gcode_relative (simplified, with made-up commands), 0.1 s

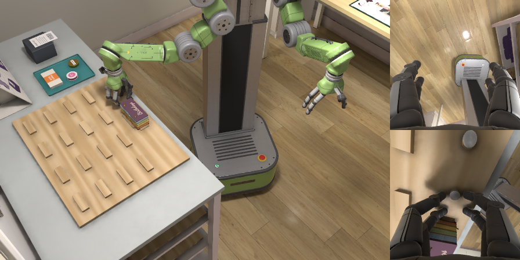R 112 -555 30, 0 0 -100, -71 71 0, 31, tips 18 -24 147, 18 23 146, -18 23 146, -18 -24 147. L 394 235 98, 0 0 -100, 0 -100 0, 126, tips 18 74 147, 18 -74 147, -18 -74 147, -18 74 147. Base. Camera 1410 -466 1285, -64 11 -76, 20 98 -2

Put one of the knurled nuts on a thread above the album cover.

T1 G91 G1 X0.0 Y0.0 Z0.0 A0.0 B0.0 C0.0 S19.7
T1 M100 (thumb) 0.0 5.5 0.0
T1 M100 (index) 0.0 -5.0 0.0
T1 M100 (middle) 0.0 -5.0 0.0
T1 M100 (ring) 0.0 5.4 0.0
